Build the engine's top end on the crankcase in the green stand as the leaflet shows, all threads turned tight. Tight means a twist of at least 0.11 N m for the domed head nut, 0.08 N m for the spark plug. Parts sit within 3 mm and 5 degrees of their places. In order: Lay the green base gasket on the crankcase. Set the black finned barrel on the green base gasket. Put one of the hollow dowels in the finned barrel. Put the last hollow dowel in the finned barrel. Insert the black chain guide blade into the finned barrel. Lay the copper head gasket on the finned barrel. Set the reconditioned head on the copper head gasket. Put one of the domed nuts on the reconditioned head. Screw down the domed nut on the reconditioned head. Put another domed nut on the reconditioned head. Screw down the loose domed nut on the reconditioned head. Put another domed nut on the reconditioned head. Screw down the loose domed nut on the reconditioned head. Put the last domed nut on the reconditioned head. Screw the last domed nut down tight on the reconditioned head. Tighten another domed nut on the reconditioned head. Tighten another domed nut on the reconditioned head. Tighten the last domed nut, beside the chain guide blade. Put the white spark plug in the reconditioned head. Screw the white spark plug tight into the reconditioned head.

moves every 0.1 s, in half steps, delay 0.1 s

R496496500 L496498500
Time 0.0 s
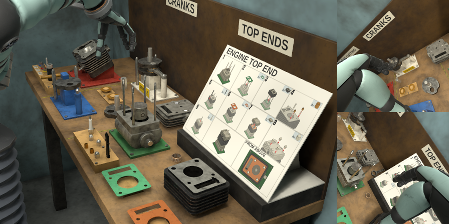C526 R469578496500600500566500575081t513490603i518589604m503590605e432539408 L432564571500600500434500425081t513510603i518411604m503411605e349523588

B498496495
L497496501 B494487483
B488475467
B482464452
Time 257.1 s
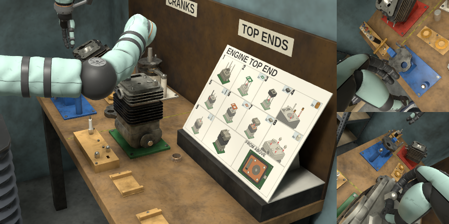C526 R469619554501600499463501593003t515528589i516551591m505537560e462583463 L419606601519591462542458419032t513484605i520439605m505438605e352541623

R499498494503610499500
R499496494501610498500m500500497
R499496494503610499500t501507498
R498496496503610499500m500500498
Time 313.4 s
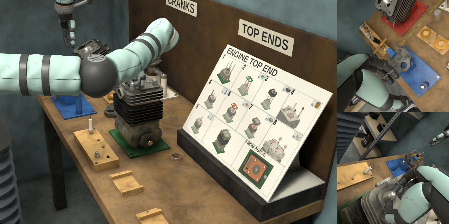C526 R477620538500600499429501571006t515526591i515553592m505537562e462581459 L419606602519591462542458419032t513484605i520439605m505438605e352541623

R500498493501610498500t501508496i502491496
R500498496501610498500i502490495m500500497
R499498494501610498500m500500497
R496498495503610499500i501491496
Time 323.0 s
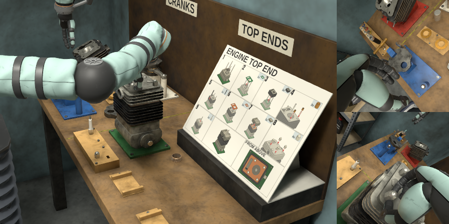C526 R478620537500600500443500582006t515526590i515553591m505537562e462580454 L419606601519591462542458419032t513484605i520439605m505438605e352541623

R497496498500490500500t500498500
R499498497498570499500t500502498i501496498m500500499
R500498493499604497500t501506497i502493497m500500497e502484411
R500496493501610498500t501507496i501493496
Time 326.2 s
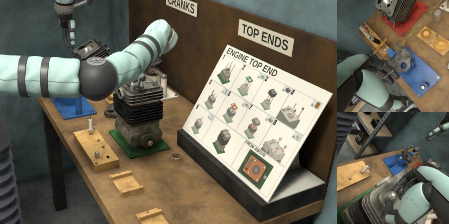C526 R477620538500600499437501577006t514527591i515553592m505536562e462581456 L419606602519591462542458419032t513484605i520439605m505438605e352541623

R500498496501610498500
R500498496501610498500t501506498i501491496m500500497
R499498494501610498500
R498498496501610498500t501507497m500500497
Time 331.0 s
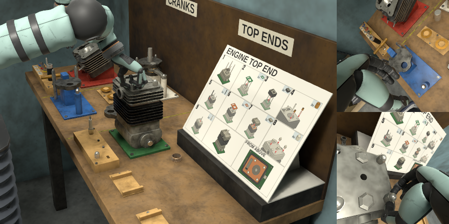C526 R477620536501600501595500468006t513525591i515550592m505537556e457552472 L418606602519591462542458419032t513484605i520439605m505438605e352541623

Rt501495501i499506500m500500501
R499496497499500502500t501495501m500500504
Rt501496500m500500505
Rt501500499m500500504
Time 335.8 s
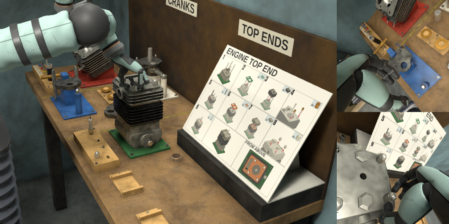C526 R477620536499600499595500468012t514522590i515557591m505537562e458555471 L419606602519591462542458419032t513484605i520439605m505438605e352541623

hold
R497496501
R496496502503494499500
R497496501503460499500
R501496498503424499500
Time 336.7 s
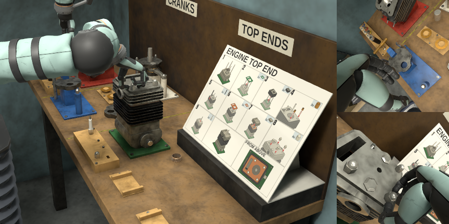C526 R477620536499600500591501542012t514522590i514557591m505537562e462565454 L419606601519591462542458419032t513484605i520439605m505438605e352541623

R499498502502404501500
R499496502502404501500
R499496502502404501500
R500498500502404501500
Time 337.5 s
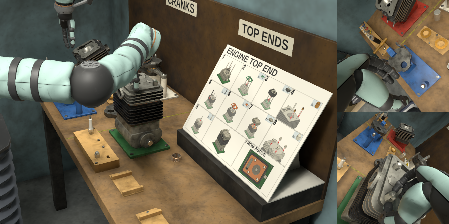C526 R477620537500600500468500595011t514523590i514555591m505537562e462579446 L419606601519591462542458419032t513484605i520439605m505438605e352541623

R494498501500404500500i500495500
R494496501501416498500i500495500
R497496498499484497500t500501500i499500500
R498498496498556499500t500501499i501496498m500500499e503496450
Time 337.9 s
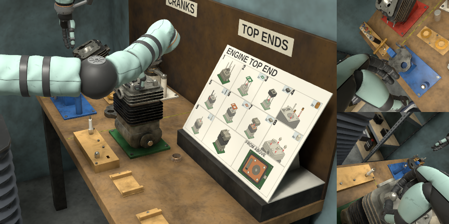C526 R477620538500600501419499559006t515526591i515551592m505537562e462582463 L419606602519591462542458419032t513484605i520439605m505438605e352541623

R499498494500588500500t500507496i501493495m500500497
R500496493500594500500t501510495i502489494
R500496496500594500500m500500497
R502496497500594500500t502510496i502488494m500500497
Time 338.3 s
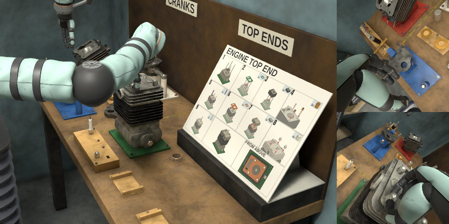C526 R477620537500600499471500596004t514527589i515551591m505537559e462580449 L418606601519591462542458419032t513484605i520439605m505438605e352541623

R500498496500596500500
R499498494501594498500t503511495m500500497
R496498495503592499500
R493496496502594501500
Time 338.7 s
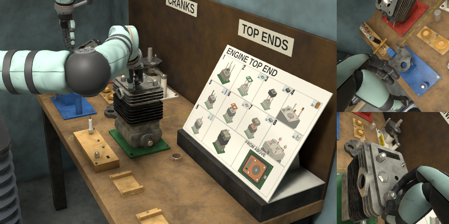C526 R478620537500600500541501591003t513528589i515549591m505537556e461571442 L419606601518591462542458419032t513484605i520439605m505438605e352541623

R492496497500596500500m500500498
R494496498499588497500t504507497i502491496
R493496500499554497500t501502499i500497499m500501500
R493494503499520497500t500499500i500501500m500500501
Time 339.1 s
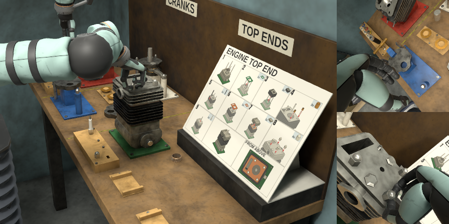C526 R478620535499600501588500548002t512528589i516549591m506537554e462565449 L419606601519591462542458419032t513484605i520439605m505438605e352541623

Rt500498500i500502500
Rt500497500i500503500
Rt500497500i500503500
Rt499495501i499504499
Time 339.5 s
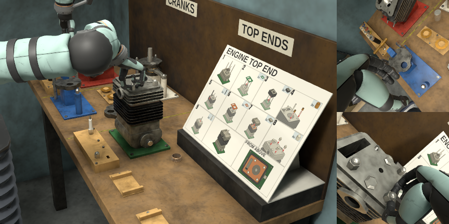C526 R477620536500600500590500544006t512526589i515552592m505537555e462564451 L419606602519591462542458419032t513484605i520439605m505438605e352541623

R498498499t499497500
Rt501498500i499503500m500500503
Rt502500500m500500505
Rm500500505
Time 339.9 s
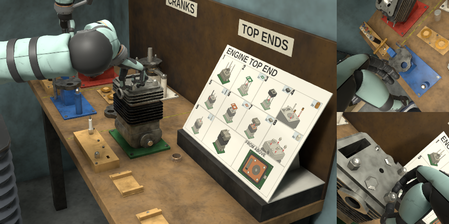C526 R477620536500600500590500544011t512523589i514556591m505537557e462564451 L419606602519591462542458419032t513484605i520439605m505438605e352541623

Rt502500501i500501500m500500504
hold
Rm500500502
hold
R498494499
R497474498
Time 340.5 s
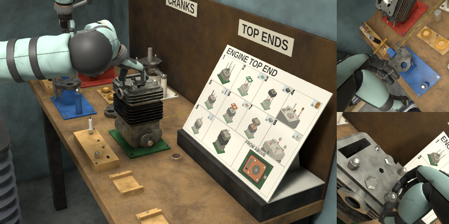C526 R477620536500600500590500544012t514522590i514557591m505536562e462564451 L419606602519591462542458419032t513484605i520439605m505438605e352541623

R493454493500498500500t500499500
R471452475500488500500
R449468454500478500500
R440508445500472500500
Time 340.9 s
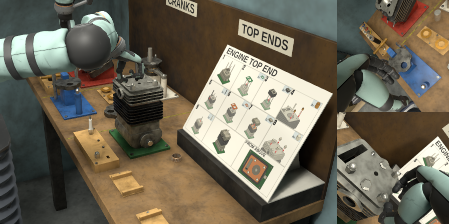C526 R475613534500600500588500548012t514522590i514557591m505537562e461560448 L419606602519591462542458419032t513484605i520439605m505438605e352541623

R440550448501470503500
R449576454499468502500
R456586461499468502500
R459590464499468502500
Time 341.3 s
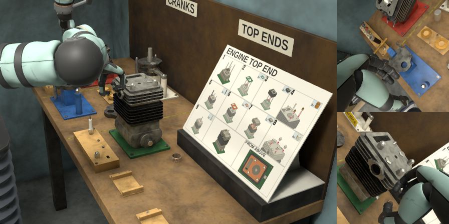C526 R462622523500600500575499566013t514522590i514557591m505537562e459565435 L419606601519591462542458419032t513484605i520439605m505438605e352541623

R458590466500468500500
R461588468500472500500e491550469
R468584473500478500500e492546479
R481568485502486501500
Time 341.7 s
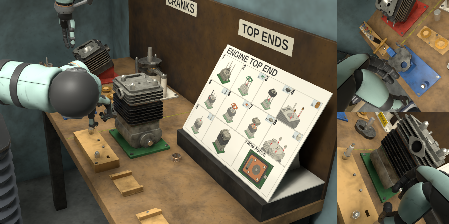C526 R454642516500600500558500582013t514522590i514557591m505537562e457577427 L419606601519591462542458419032t513484605i520439605m505438605e352541623

R493548496
R498524499
hold
hold
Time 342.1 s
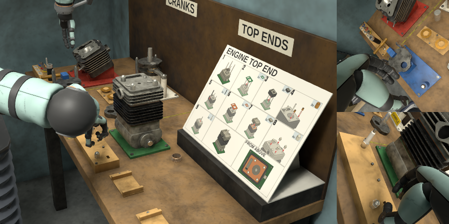C526 R452654514500600501552499585013t514522590i514557591m505537562e456585425 L419606601519591462542458419032t513484605i520439605m505438605e352541623

hold
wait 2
R499498502
hold
hold
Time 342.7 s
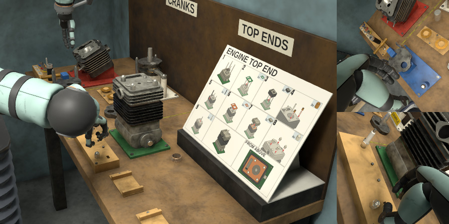C526 R452654514500600501552500585013t514522590i514557591m505537562e457585425 L419606601519591462542458419032t513484605i520439605m505438605e352541623

R498496499
hold
R498500499
R498514499498500499500
R497528498
R497538498
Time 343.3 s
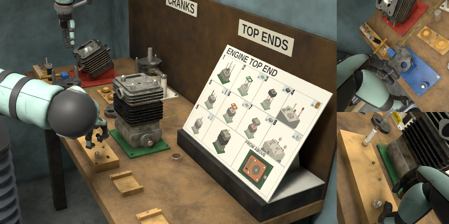C526 R452656514500600500552500585013t514522590i514557591m505537562e457586426 L419606601519591462542458419032t513484605i520439605m505438605e352541623

R498540499500502500500
R498534499
R498526499
R498512499
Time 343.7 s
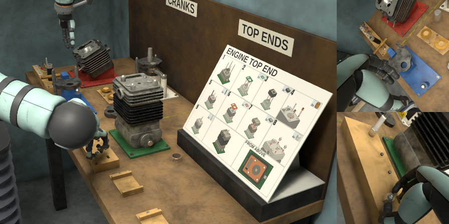C526 R452665514500600500553500585013t514522590i514557591m505537562e456592427 L419606601519591462542458419032t513484605i520439605m505438605e352541623

hold
hold
Rt500503500i500497500
Rt500505500i500495500
R498498499
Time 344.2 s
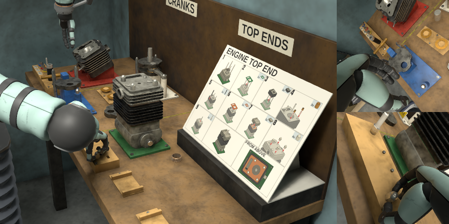C526 R452666514500600500553500585011t514523591i514555591m505537562e455594427 L419606601519591462542458419032t513484605i520439605m505438605e352541623

Ri501495500
Ri501495500
Rt500502500
Rt500499499i500499499
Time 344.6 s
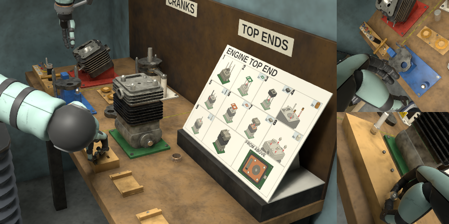C526 R452666514500600500553500585005t514526591i515550592m506537562e455594427 L419606601519591462542458419032t513484605i520439605m505438605e352541623

Rt501502498i500498498m500500498
Rt501504497i500496497m500500497
Rt501504498
Rt501505499i501495499m500500497
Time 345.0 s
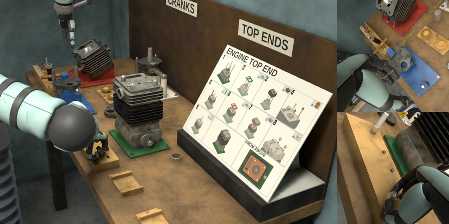C526 R452666514500600500553500585004t515527589i515549591m506537560e455594427 L419606601519591462542458419032t513484605i520439605m505438605e352541623

hold
Ri501495498m500500497
R500494500t500505498i501494497
R500474500m500500497
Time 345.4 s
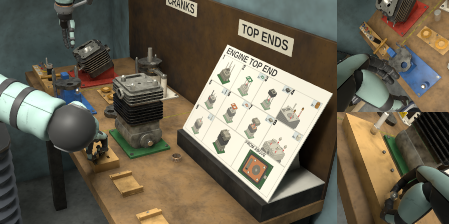C526 R452666514500600500553500585004t515527590i515549592m506537557e455594427 L419606601519591462542458419032t513484605i520439605m505438605e352541623

R499450502500496500500
R504430512500486500500e512440507
R512416522500476500500m500501498
R518410528500468500500
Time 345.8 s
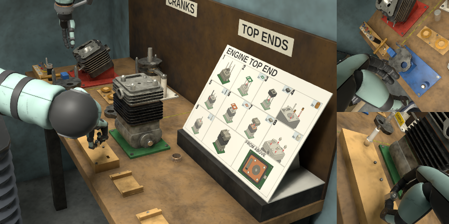C526 R453654516500600500547500588004t515527590i515549592m506537555e457586427 L419606601519591462542458419032t513484605i520439605m505438605e352541623

R520412529499466502500
R519412531499466502500
R520412532500464500500
R521414530500464500500
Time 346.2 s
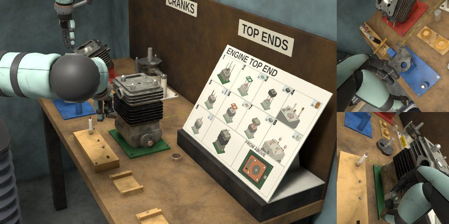C526 R458635522500600499522501597004t515527590i515549592m506538553e458569430 L419606601519591462542458419032t513484605i520439605m505438605e352541623

R520416532500464500500
R521420534500464500500
R524426541500464500500
R533442552500464500500
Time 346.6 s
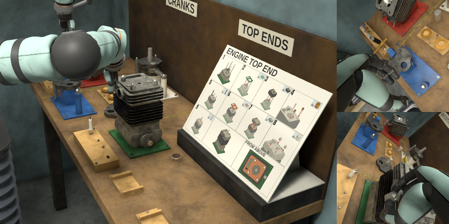C526 R464616532501600499492501600004t515527590i515549592m506538553e459560437 L419606601519591462542458419032t513484605i520439605m505438605e352541623

R540460563502464501500
R545478571502464501500
R548492573500466500500
R550498574500466500500
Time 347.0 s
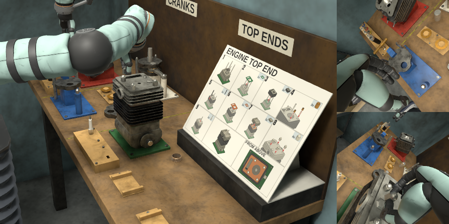C526 R474610547499600499465500594004t515527590i515549592m506538553e462565457 L419606602519591462542458419032t513484605i520439605m505438605e352541623

R548498573501466498500
R541506562502472497500e472536631
R533514549500478496500e456534633
R518526528499486497500e457528598
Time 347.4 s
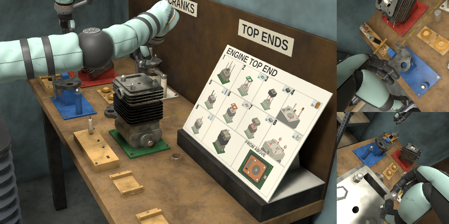C526 R483611560499600500446499584004t515527590i515549592m506538553e458571479 L419606602519591462542458419032t513484605i520439605m505438605e352541623

R503536507e479526544
R499524494e495518511
Re498508506
hold
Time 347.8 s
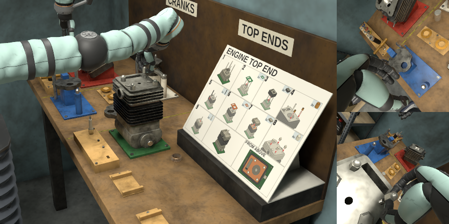C526 R485617563500600500442500582004t515527590i515549592m506538553e453576490 L419606602519591462542458419032t513484605i520439605m505438605e352541623

hold
hold
hold
R496498495
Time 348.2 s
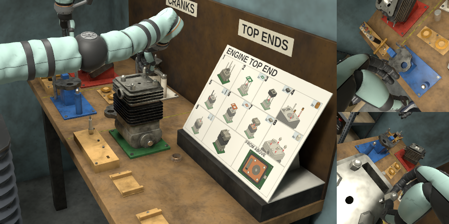C526 R485617563500600500443500582004t515527590i515549592m506538553e453576490 L419606602519591462542458419032t513484605i520439605m505438605e352541623

R495498492
hold
hold
hold
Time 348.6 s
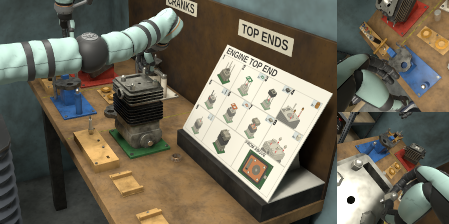C526 R485617562500600500443500582004t515527590i515549592m506538553e454577489 L419606602519591462542458419032t513484605i520439605m505438605e352541623

R495504497
R495510497
R498510496
R498506496
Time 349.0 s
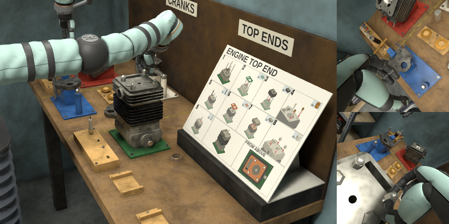C526 R485619563500600500443501582004t515527590i515549592m506538553e454578489 L419606602519591462542458419032t513484605i520439605m505438605e352541623

R496502495
R496500495
hold
hold
R499498494500536500500t501506498i501493497e521518452
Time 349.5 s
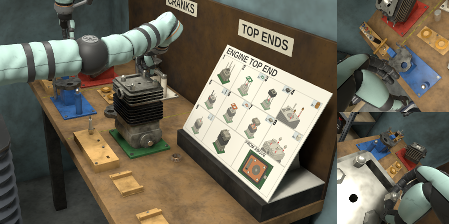C526 R485620563500600500443500582004t514526590i515549591m506538553e454578489 L419606602519591462542458419032t513484605i520439605m505438605e352541623

R500498493500574500500t501509497i501491495
R501498491500592500500i502491495
R501500491500602500500
R498500492503608499500
